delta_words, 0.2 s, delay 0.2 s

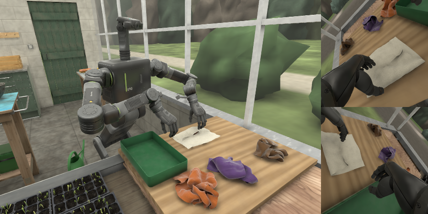R 23 490 896, -6 99 9, 93 9 -36, 22, tips 15 28 124, 21 66 125, 4 66 125, -12 66 122, -28 68 109. L 197 543 1089, -6 99 10, -49 -12 86, 74, tips 15 -2 125, 21 -91 126, 4 -91 126, -13 -92 122, -27 -89 109. Base. Camera 1379, -1 36 93, 100 4 0

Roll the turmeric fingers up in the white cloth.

R left 22 up 1 near 12 tipnear 5 ccw 5 tipright 4 close 1t500500500i499500500m500501500r500500499l500499500 L left 24 down 11 away 4 tipnear 5 ccw 2 tipright 3 close 1t500500500i500500500m500500500r500500500l499497498 B500500500
